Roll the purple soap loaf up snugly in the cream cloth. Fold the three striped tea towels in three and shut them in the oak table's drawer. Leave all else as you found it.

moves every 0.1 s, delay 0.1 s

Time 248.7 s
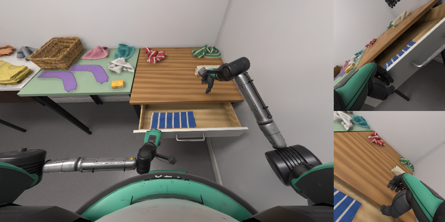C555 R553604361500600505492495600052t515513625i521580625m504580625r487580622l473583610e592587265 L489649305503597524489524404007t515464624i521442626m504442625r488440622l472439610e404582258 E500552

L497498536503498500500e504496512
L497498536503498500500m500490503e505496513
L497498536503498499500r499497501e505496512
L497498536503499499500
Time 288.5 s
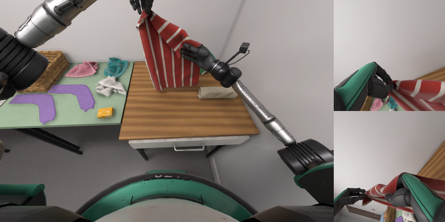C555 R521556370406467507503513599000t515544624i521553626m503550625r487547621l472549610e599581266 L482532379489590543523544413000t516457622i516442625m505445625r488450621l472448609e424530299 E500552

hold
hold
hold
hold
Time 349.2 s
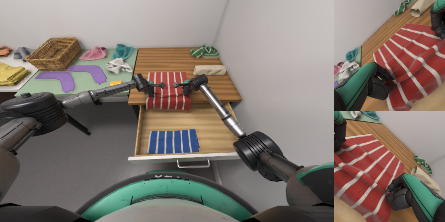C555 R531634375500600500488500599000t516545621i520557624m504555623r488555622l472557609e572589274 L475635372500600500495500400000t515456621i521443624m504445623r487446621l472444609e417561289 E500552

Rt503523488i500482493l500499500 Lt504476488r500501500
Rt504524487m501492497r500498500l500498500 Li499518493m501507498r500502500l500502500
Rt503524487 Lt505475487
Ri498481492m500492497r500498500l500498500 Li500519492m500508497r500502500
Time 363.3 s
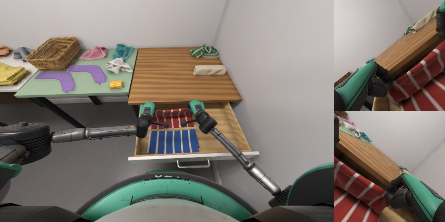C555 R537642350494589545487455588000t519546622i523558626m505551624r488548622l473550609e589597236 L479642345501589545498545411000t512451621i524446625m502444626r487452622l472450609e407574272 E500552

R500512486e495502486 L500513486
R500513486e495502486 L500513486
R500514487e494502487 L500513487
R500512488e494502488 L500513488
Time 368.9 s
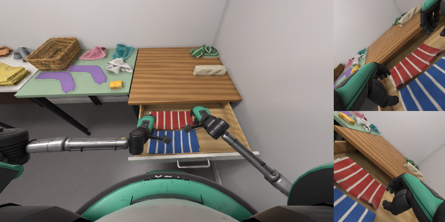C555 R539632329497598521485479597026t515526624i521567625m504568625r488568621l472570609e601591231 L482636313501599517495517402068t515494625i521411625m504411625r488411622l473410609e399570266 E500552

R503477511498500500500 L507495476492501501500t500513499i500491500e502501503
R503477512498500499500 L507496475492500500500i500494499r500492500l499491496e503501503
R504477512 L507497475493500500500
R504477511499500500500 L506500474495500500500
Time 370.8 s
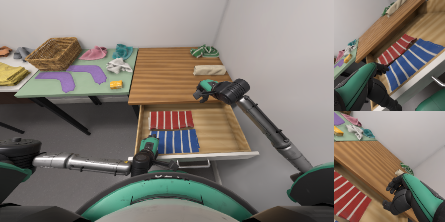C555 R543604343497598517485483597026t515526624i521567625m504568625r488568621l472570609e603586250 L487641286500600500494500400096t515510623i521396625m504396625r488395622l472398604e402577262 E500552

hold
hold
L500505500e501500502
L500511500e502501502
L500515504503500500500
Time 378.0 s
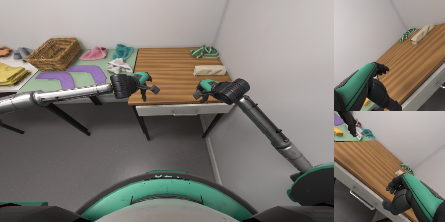C555 R543603343497598518485482597026t515526624i521567625m504568625r488568621l472570609e603586250 L475600351504596528485528405096t515510623i521396625m504396625r488395622l472398604e394548276 E500552

B525500500
B531500500
B535500500
B538500500
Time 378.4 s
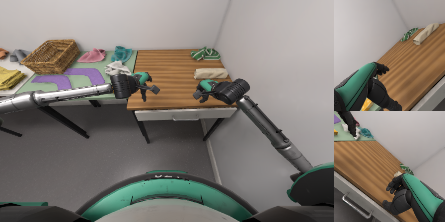C555 R543604343497598517485482597026t515526624i521567625m504568625r488568621l472570609e603586248 L475600350504596527485528405096t515510623i521396625m504396625r488395622l472398604e394548274 E500552

B541500500
B543500501
B543500501
B543500500
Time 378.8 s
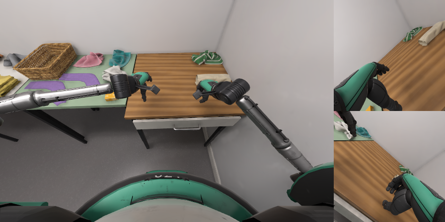C555 R543604343497598517485482597026t515526624i521567625m504568625r488568621l472570609e603586248 L475600350504596527485528405096t515510623i521396625m504396625r488395622l472398604e394547274 E500552

B542500500
B539500500
B535500500
B531500500
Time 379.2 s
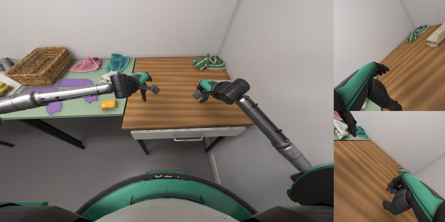C555 R543604342497598517485483597026t515526624i521567625m504568625r488568621l472570609e603586248 L476600350504596527485527405096t515510623i521396625m504396625r488395622l472398604e394547274 E500552

B526500500
B520500500
B514500500
B508500500
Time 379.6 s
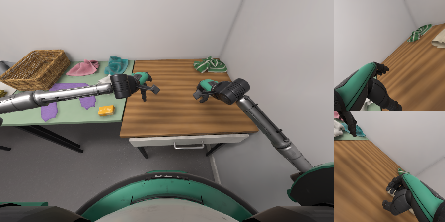C555 R543604342497599517485483597026t515526624i521567625m504568625r488568621l472570609e603586249 L475600350504596527485527405096t515510623i521396625m504396625r488395622l472398604e394547275 E500552

hold
B501500500
B502500500
B503500500
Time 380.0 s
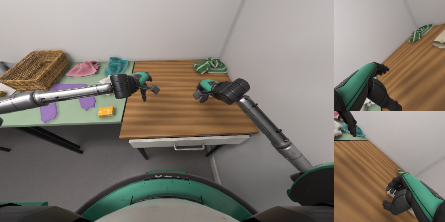C555 R543604343497598517485482597026t515526624i521567625m504568625r488568621l472570609e603586250 L475600351504596527485528405096t515510623i521396625m504396625r488395622l472398604e394547276 E500552

B504500500
B506500500
B507500500
B507500500
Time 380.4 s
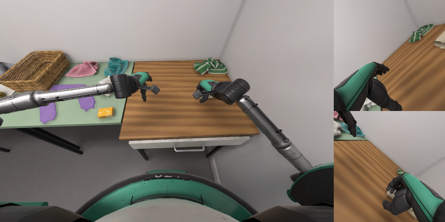C555 R543604343497598517485482597026t515526624i521567625m504568625r488568621l472570609e603586250 L475600350504596527485528405096t515510623i521396625m504396625r488395622l472398604e394547276 E500552

B508500501
B509500500
B509500500
B510500500
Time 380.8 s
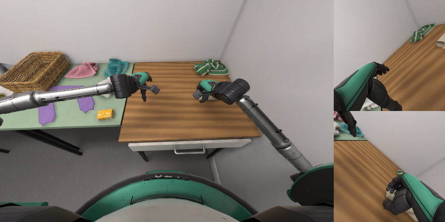C555 R543604343497598517485482597026t515526624i521567625m504568625r488568621l472570609e603586250 L476600350504596527485528405096t515510623i521396625m504396625r488395622l472398604e394547276 E500552

B511500500
B511500500
B511500500
B511500500
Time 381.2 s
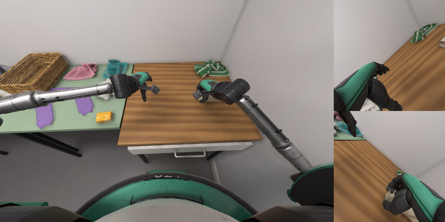C555 R543604343497598517485483597026t515526624i521567625m504568625r488568621l472570609e603586249 L475600350504596527485527405096t515510623i521396625m504396625r488395622l472398604e394547275 E500552

B511500500
B511500500
B511500500
B511500500
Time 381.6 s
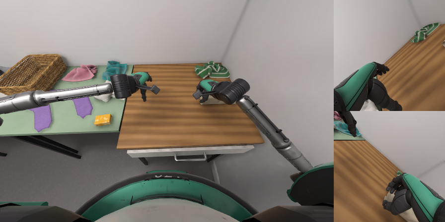C555 R543604343497598517485482597026t515526624i521567625m504568625r488568621l472570609e603586250 L475600350504596527485528405096t515510623i521396625m504396625r488395622l472398604e394547275 E500552

B511500500
B510500500
B509500500
B509500500
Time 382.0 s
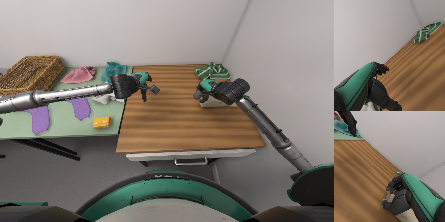C555 R543604342497598517485483597026t515526624i521567625m504568625r488568621l472570609e603586249 L475600350504596527485527405096t515510623i521396625m504396625r488395622l472398604e394547275 E500552

B508500500
B507500500
B506500500
B506500500
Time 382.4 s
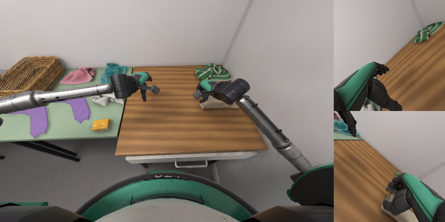C555 R543604343497598517485483597026t515526624i521567625m504568625r488568621l472570609e603586250 L475600350504596527485527405096t515510623i521396625m504396625r488395622l472398604e394547275 E500552

B504500500
B503500500
hold
hold
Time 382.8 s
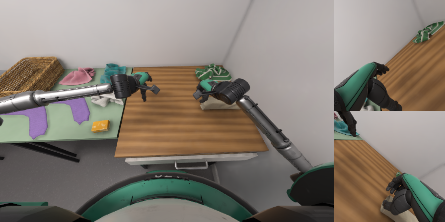C555 R543604343497598517485483597026t515526624i521567625m504568625r488568621l472570609e603586250 L475600350504596527485527405096t515510623i521396625m504396625r488395622l472398604e394547276 E500552

B501500500
hold
B502500500
B503500501
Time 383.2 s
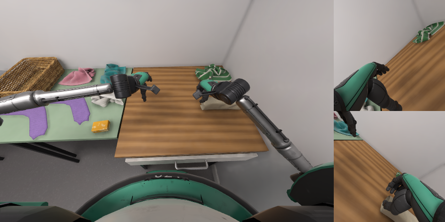C555 R543604343497598517485482597026t515526624i521567625m504568625r488568621l472570609e603586250 L475600350504596527485528405096t515510623i521396625m504396625r488395622l472398604e394547276 E500552

B504500501
B504500500
B505500499
B505500500
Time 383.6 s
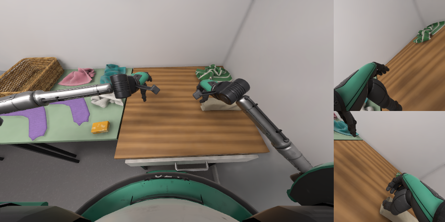C555 R543604343497598517485483597026t515526624i521567625m504568625r488568621l472570609e603586250 L476600350504596527485528405096t515510623i521396625m504396625r488395622l472398604e394547276 E500552

B505500500
B505500500
B506500500
B505500500
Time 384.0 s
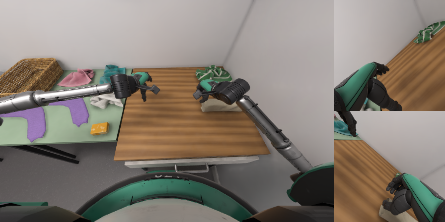C555 R543604343497598517485483597026t515526624i521567625m504568625r488568621l472570609e603586250 L475600350504596527485528405096t515510623i521396625m504396625r488395622l472398604e394547276 E500552

B505500500
B504500500
B504500500
hold
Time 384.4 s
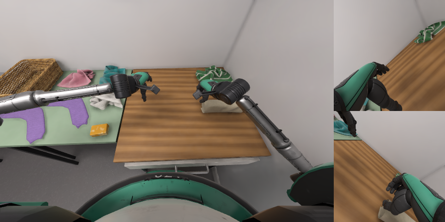C555 R543604343497598517485482597026t515526624i521567625m504568625r488568621l472570609e603586250 L475600351504596527485528405096t515510623i521396625m504396625r488395622l472398604e394547276 E500552

B502500500
hold
hold
hold
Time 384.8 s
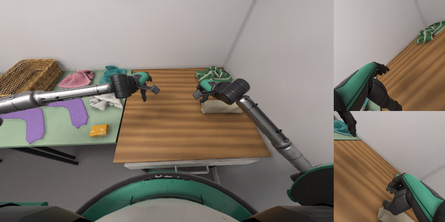C555 R543604343497598517485482597026t515526624i521567625m504568625r488568621l472570609e603586250 L476600351504596527485528405096t515510623i521396625m504396625r488395622l472398604e394547276 E500552

R504500505500501500500t500496500i500504500m500504500r500504500l500504500 L502501503500501500500t500493501i500506501m500503500r500502500l500503502
R508500511500502500500t500491500i500510500m500509500r500510500l500510500 L505501506500503500500t500487501i500511501m500509500r500508500l500507504
R513500518500504500500t500491500m500509500 L507502509500505500500t500485501i500514501m500512500r500511500l500510504
R517500522500505500500 L509502511500506500500t500487500i500511500m500512500r500510499l500510504
R518500524500506500500 L510503512500506500500t500488500i500510500m500512500r500510499l500511502
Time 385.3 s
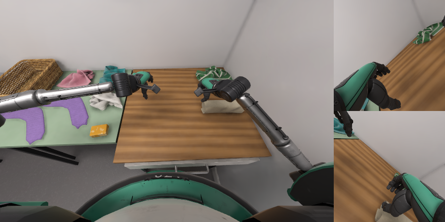C555 R546604346498598517488482598041t515519624i521575625m504575625r488576622l472578609e603585252 L477600352505596527481528406078t515499624i521407626m504404625r488402622l472405607e395548277 E500552

R518500525500506500500 L511503512500507500500t500493500i500510500m500512500r500511500l500510500
R519500525500505500500 L510503512500507500500t500493500i500510500m500512500r500513500
R519500525500505500500 L510502512500507500500t500495500i500504500m500505500r500511500l500502499
R519500524500506500500 L510502512500506499500i500503500m500504500r500505500l500501500
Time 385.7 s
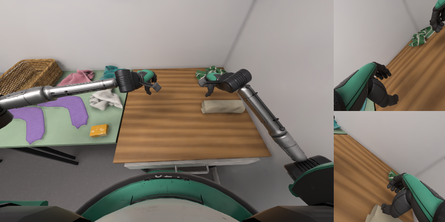C555 R553604356499598517495483598045t515517624i521577625m504577625r488578621l472580609e601585257 L481602357507596526472527408054t515488624i521419626m504419625r488415622l473420609e398548280 E500552

R518500524500506500500 L510503512500506499500t500499500i500503500r500503500
R519502524500505499500 L512504512500507500500t500489499i500509499m500505499
R519505523501505499500 L514505513500507500500t500498500i500502500m500501500
R519507523501506500500 L515505513500507500500t500501500i500498500
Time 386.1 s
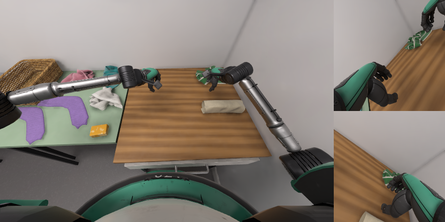C555 R561604366500599517503483599045t515517624i521577625m504577625r488578621l472580609e599584262 L485603362510596525464527411044t515483624i521425626m504423625r488422621l473420609e401548283 E500552

R518507523500506500500 L515505512500507500500
R519507523500505500500 L515505512500507500500e513496511
R519507523500505500500 L515505512500507500500
R519507523501506500500 L514505513500507500500
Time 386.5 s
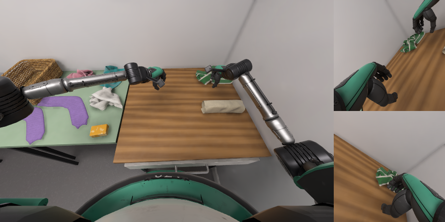C555 R569607375502599517511483598045t515517624i521577625m504577625r488578621l472580609e597583267 L492605367513596524455527415045t515484624i521423626m504423625r488422621l473421609e406547288 E500552

R518506522501506500500 L514505512500506500500
R515505518500504500500 L511505510500505500500
R511503514500503500500 L509503507500504500500
R505502508 L504501504
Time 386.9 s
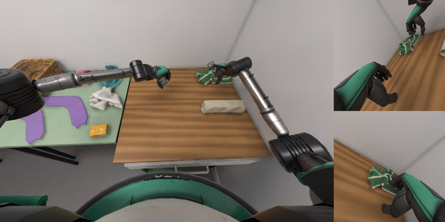C555 R576609384503599517518483597045t515517624i521577625m504577625r488578621l472580609e594581272 L497607372515596523448527419046t515484624i521423626m504423625r488422621l473421609e412546292 E500552

R502501503
hold
hold
R498502504 L494499500500499500500
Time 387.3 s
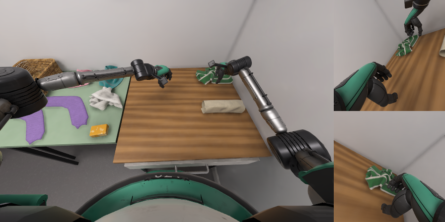C555 R577610386503599517519483597045t515517624i521577625m504577625r488578621l472580609e593580273 L498607373515596523446527420046t515484624i521423626m504423625r488422621l473421609e413546292 E500552

R495505508 L488497500500497500500
R492508514501500499500 L480495500499495500500
R491509518 L476494499499493500500
R490510520 L472493500498492501500
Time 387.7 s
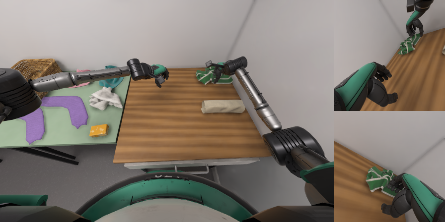C555 R575612390504598517519482597045t515517624i521577625m504577625r488578621l472580609e590580276 L493606372514596523450527418046t515484624i521423626m504423625r488422621l473421609e410546291 E500552

R490510519501500500500 L471493500498492501500e484492491
R490511519 L472492500498493501500e485491491
R491511518 L472493499498493501500e485493490
R492512516501500500500 L472493499498492501500e486494490
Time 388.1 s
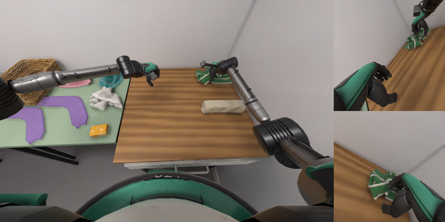C555 R571617398504598518519482596045t515517624i521577625m504577625r488578621l472580609e584578282 L481603372511597522459524412046t515484624i521423626m504423625r488422621l473421609e404543287 E500552

R493513514 L472494498497491501500
R493513513502500500500 L472494498497492501500
R493512513 L472494498497492501500
R494513511 L472494498497492502500
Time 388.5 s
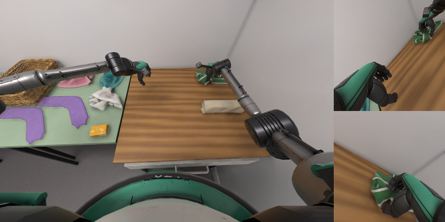C555 R568622404503598520519480596045t515517624i521577625m504577625r488578621l472580609e577575287 L470600371507598519469521407046t515484624i521423626m504423625r488422621l473421609e398541282 E500552

R494513511501500499500 L472494498497492502500
R497516508 L472496498497493501500
R498517505 L473497498497493501500
R499515502 L478497498497494501500e492493492
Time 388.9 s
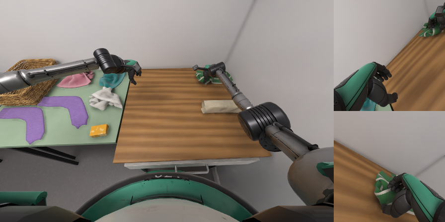C555 R566628407504598520519479596045t515517624i521577625m504577625r488578621l472580609e572572291 L458598369504599516479516404046t515484624i521423626m504423625r488422621l473421609e394539278 E500552

R500511502 L483497499498496500500
R500506501 L491498500499498500500
hold
hold
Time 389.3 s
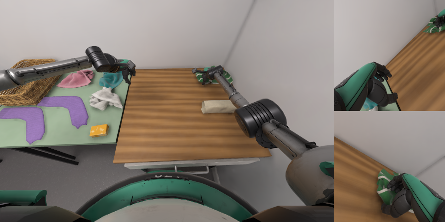C555 R566632408504598520519479596045t515517624i521577625m504577625r488578621l472580609e569570293 L452597368502599514484514402046t515484624i521423626m504423625r488422621l473421609e391538275 E500552

hold
Rt500504500i500496500m500496500r500496500l500497500
R500501501499500501500t500505500i500495500m500495500r500495500l500495500
R500501501498500501500t500505500m500495500
R500501501t500504500i500495500m500495500r500495500l500495500
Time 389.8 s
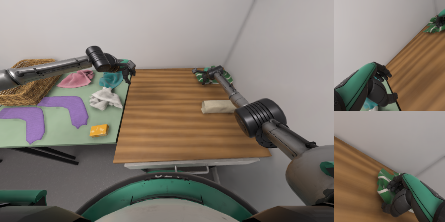C555 R566632408504598520519480596038t515520624i521573625m504573625r488574622l472576609e569570293 L452597368502599514484514402046t515484624i521423626m504423625r488422621l473421609e391538275 E500552

R500502500497500500500t500504500i500496500m500495500r500495500l500495500
R500503500i500495500m500495500r500495500l500495500
R500502500497500501500t500504500i500495500m500495500r500495500l500495500
Rt500504500i500495500m500495500r500495500l500495500
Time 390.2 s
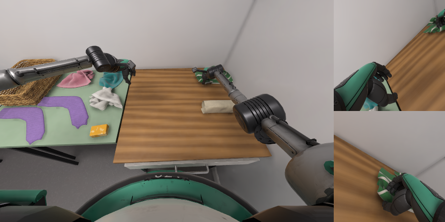C555 R566633408504599517519483597029t515524624i521568625m504568625r488569622l472570609e567568295 L452597368502599514484514402046t515484624i521423626m504423625r488422621l473421609e391538275 E500552

R500501500498501501500t500504500i500495500m500495500r500495500l500495500
R500502500498500500500t500504500i500495500m500495500r500495500l500495500
Rt500504500i500495500m500495500r500495500l500494500 L500500500
Rt500504500i500495500m500495500r500495500l500494500
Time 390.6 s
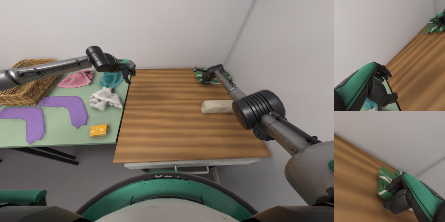C555 R566633408503599514519486597019t515528624i521562625m504562625r488563622l472564609e565565296 L452597368502599514484514402046t515484624i521423626m504423625r488422621l473421609e391538275 E500552

Rt500504500i500495500m500495500r500495500l500494500
Rt500505500i500495500m500494500r500495500l500494500
Rt500506500i500494500m500494500r500494500l500494500
Rt499506500i500494500m500494500r500494500l500494500
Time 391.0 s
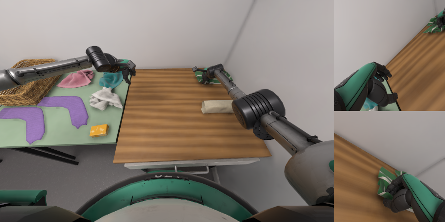C555 R566633408503599514519486597011t516531625i521557626m504557626r488557622l472557609e565565296 L452597368502599514484514402046t515484624i521423626m504423625r488422621l473421609e391538275 E500552

Rt499507499i500493499m500493499r500494500l500494500
Rt499507500i500493499m500493499r500494499l501495500
Rt499506499i500493498m500492498r500493499
Rt500510497m501496498
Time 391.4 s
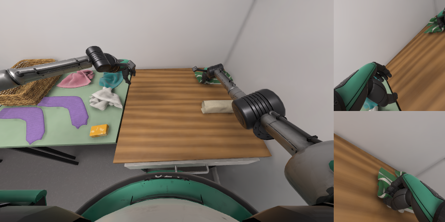C555 R566633408503599514519486597004t516534626i521553626m503553627r487552622l472550610e565565296 L452597368502599514484514402046t515484624i521423626m504423625r488422621l473421609e391538275 E500552

Rt501518494i499489496m501493497
Rt501524491i498487495m501492496
Rt501523492
hold
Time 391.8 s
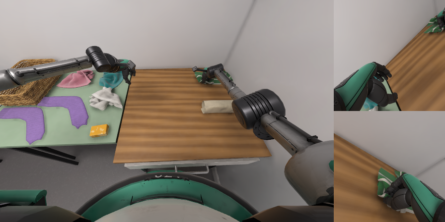C555 R566633408503599514519486597002t516535625i521552626m504551627r487549622l473549610e565565296 L452597368502599514484514402046t515484624i521423626m504423625r488422621l473421609e391538275 E500552

hold
R497499498
R493496495501501500500
R486495492
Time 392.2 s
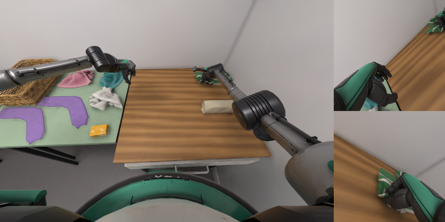C555 R565632407503599514519486597000t516536625i520552626m504551626r487548622l473549610e566565296 L452597368502599514484514402046t515484624i521423626m504423625r488422621l473421609e391538275 E500552

R481495489
R477495489501501500500 L500500500
R476497489
R475499489500501500500
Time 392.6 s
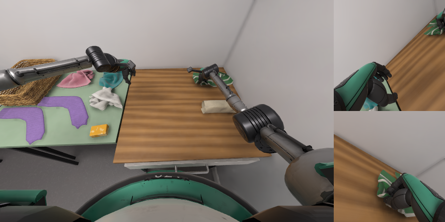C555 R557630403503599516521484597000t516536625i520552626m504551626r487548622l473549610e568574290 L452597368502599514484514402046t515484624i521423626m504423625r488422621l473421609e391538275 E500552

R475499489
R476499489500501500500
R476499489e497507495
R475499489
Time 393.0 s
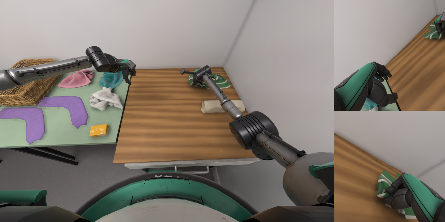C555 R548630398504599516522484596000t516536625i520552626m504551626r487548622l473549610e567579287 L452597368502599514484514402046t515484624i521423626m504423625r488422621l473421609e391538275 E500552

R476500489499500500500
R476501488499499501500
R477500488499498501500
R476500488499497500500
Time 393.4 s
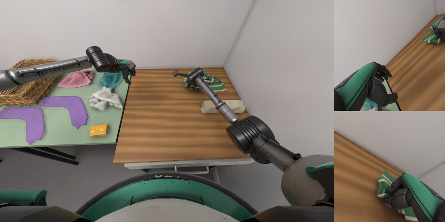C555 R538630394503599515521485596000t516536625i520552626m504551626r487548622l473549610e565581284 L452597368502599514484514402046t515484624i521423626m504423625r488422621l473421609e391538275 E500552

R475500488
R476501487499498500500
R477500488499498500500
R477500488499497501500
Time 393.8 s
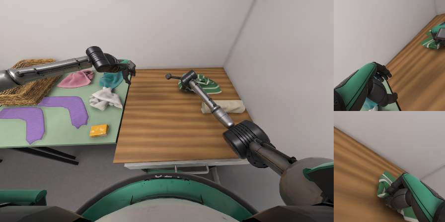C555 R529630388503599514518486597000t516536625i520552626m504551626r487548622l473549610e563584282 L452597368502599514484514402046t515484624i521423626m504423625r488422621l473421609e391538275 E500552

R477500487499496501500
R479501484500495500500
R480500482500493500500e505507492
R481501481500492500500e511505493
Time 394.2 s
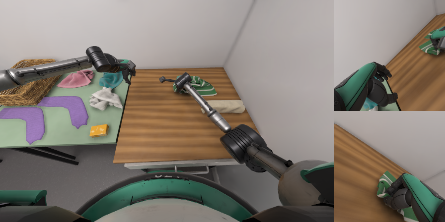C555 R520630382502599514513486598000t516536625i520552626m504551626r487548622l473549610e561586279 L452597368502599514484514402046t515484624i521423626m504423625r488422621l473421609e391538275 E500552

R482500482500491500500e513502496
R482501481500491500500e510503495
R482501481499492500500e506504494
R485500485499494500500
